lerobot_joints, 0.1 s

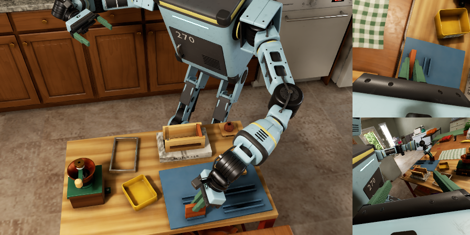R joints 45 70 -5 113 -34 70 -52, 403 -264 350, 4 98 -20, 99 -7 -13, 110. L joints 96 47 -78 58 -83 59 -38, 672 378 77, 35 -32 -88, -68 -73 0, 11. Torso joints 439. Base. Camera 1190 671 1081, -57 -41 -71, -58 81 0
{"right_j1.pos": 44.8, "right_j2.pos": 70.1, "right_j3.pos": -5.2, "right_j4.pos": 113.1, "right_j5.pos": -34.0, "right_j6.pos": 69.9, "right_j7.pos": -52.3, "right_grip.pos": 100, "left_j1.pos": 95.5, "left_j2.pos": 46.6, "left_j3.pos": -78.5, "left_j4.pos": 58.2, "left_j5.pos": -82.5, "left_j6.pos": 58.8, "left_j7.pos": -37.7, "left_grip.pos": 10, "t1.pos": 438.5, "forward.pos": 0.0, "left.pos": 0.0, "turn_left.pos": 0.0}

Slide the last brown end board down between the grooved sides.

{"right_j1.pos": 44.7, "right_j2.pos": 70.1, "right_j3.pos": -5.1, "right_j4.pos": 113.1, "right_j5.pos": -34.0, "right_j6.pos": 69.9, "right_j7.pos": -52.4, "right_grip.pos": 100, "left_j1.pos": 98.3, "left_j2.pos": 48.4, "left_j3.pos": -78.6, "left_j4.pos": 61.9, "left_j5.pos": -83.8, "left_j6.pos": 61.0, "left_j7.pos": -33.0, "left_grip.pos": 0, "t1.pos": 438.7, "forward.pos": 0.0, "left.pos": 0.1, "turn_left.pos": 0.0}
